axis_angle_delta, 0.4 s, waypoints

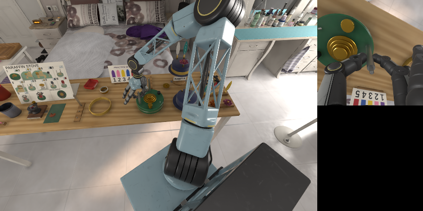R 615 -92 149, 2 8 -100, 17 98 9, 9, tips 0 -19 175, 30 106 172, 0 14 177, -30 99 174. Base. Camera 2 160 871, 50 -35 -79, -57 -82 0

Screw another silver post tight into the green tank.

position: 0.0 0.0 0.0; rotation: 0.00 0.00 -1.00 44.5; gripper: 0.0; thumb: 0.0 1.8 -0.8; index: 0.0 0.0 0.0; middle: 0.0 -3.0 -1.6; ring: 0.0 -0.5 0.1
base: 0.0 0.0 0.0
